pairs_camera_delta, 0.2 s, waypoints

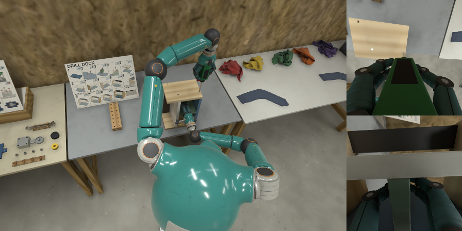R 60 -64 1394, -27 -79 55, 6 -59 -81, 9, tips 0 -15 145, 12 11 146, -12 11 146. L 159 -213 1174, -6 58 81, 95 -22 22, 35, tips 0 25 145, 12 -27 146, -12 -26 146. Base. Camera 1235, 7 -58 -81

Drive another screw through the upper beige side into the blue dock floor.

R: position x=-1 y=+0 z=+0 rotation rx=+0.0 ry=-0.2 rz=-0.3 grip=-9 thumb thumb_x=+0 thumb_y=+40 thumb_z=-27 index index_x=+0 index_y=-34 index_z=-22 middle middle_x=+0 middle_y=-33 middle_z=-21 | L: position x=-1 y=-8 z=-4 rotation rx=-0.2 ry=+0.5 rz=+1.3 grip=-15 thumb thumb_x=+0 thumb_y=-43 thumb_z=-27 index index_x=+0 index_y=+37 index_z=-16 middle middle_x=+0 middle_y=+36 middle_z=-16 | base forward=+0 left=+0 turn_left=+0.0
